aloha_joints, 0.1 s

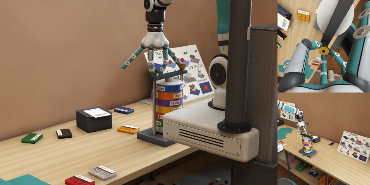R joints 16 2 118 0 60 -164, 467 -115 294, 0 0 -100, -85 52 0, 28, tips 0 -23 147, 112 -36 129, 12 17 147, -12 18 148, -112 -36 130. Torso joints 653. Base. Camera -641 1217 646, 65 -72 -25, -75 -67 0
[0.279, 0.035, 2.053, 0.002, 1.053, -2.871, 0.18, 0.000, -0.023, 0.147, 0.112, -0.036, 0.129, 0.012, 0.017, 0.147, -0.012, 0.018, 0.148, -0.112, -0.036, 0.130, 0.653, 0.000, 0.000, 0.000]

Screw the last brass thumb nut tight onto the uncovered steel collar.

[0.278, 0.037, 2.053, 0.001, 1.052, -2.617, 0.07, 0.000, -0.012, 0.141, 0.110, -0.035, 0.131, 0.007, 0.010, 0.142, -0.006, 0.009, 0.142, -0.112, -0.036, 0.130, 0.653, 0.000, 0.000, 0.000]
